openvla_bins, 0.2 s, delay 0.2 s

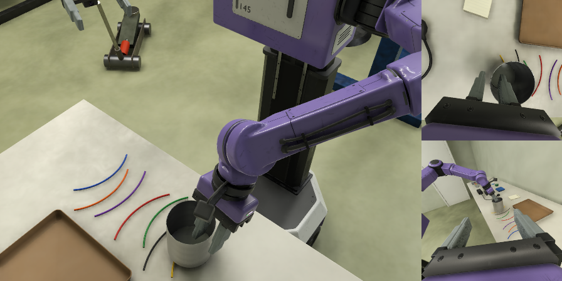R -222 -260 843, 49 78 -38, -86 38 -34, 94. L -4 173 724, -29 79 55, -72 -56 42, 30. Camera 742, 0 -68 -74

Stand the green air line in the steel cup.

128 128 128 128 128 128 255 128 128 128 128 128 128 81
